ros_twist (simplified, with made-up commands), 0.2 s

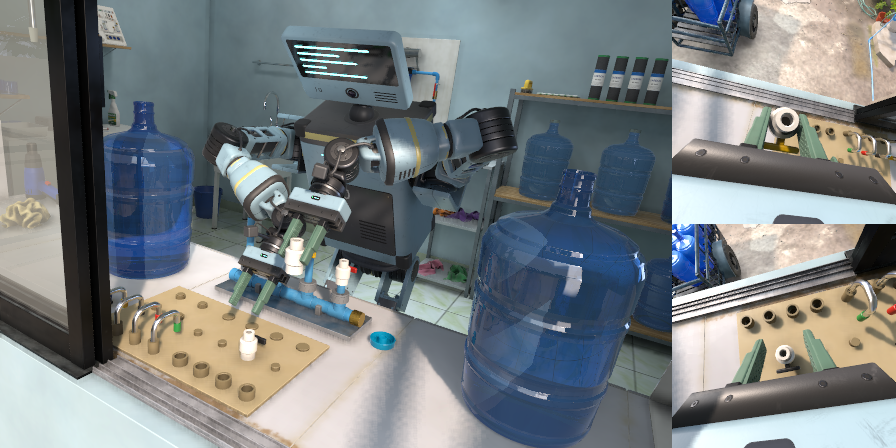R 610 31 134, 67 0 -74, -1 -100 0, 53. L 660 179 302, 66 0 -75, 1 -100 1, 36. Base. Camera 1329 619 608, -84 -46 -29, -50 86 10

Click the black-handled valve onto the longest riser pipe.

right_twist: {linear: {x: 0.005, y: 0.054, z: -0.120}, angular: {x: 0.00, y: 0.00, z: 0.00}}
right_gripper: {position: 0.053}
left_twist: {linear: {x: 0.001, y: 0.004, z: 0.003}, angular: {x: 0.00, y: -0.04, z: -0.01}}
left_gripper: {position: 0.000}
cmd_vel: {linear: {x: 0.000, y: 0.000}, angular: {z: 0.00}}
